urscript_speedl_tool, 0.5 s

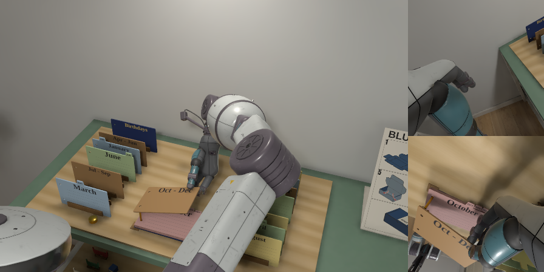R -27 865 900, -34 3 -94, 19 98 -3, 0, tips 22 47 153, 34 67 154, 10 64 154. L -709 742 991, 0 100 0, -21 0 -98, 119, tips 21 13 152, 30 -130 154, 6 -130 154. Base. Camera 985, 0 61 80, 100 -1 0

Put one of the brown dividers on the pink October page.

speedl(in_tool([0.000, 0.025, 0.002, -0.01, 0.03, -0.17]), a=5) # right
rq_move(255) # right
set_thumb([0.000, 0.000, 0.000]) # right
set_index([0.000, 0.000, 0.000]) # right
set_middle([0.000, 0.000, 0.000]) # right
speedl(in_tool([0.000, 0.000, 0.000, 0.00, 0.00, 0.00]), a=5) # left
rq_move(0) # left
set_thumb([0.000, 0.000, 0.000]) # left
set_index([0.000, 0.000, 0.000]) # left
set_middle([0.000, 0.000, 0.000]) # left
set_base([0.000, 0.000, 0.000])
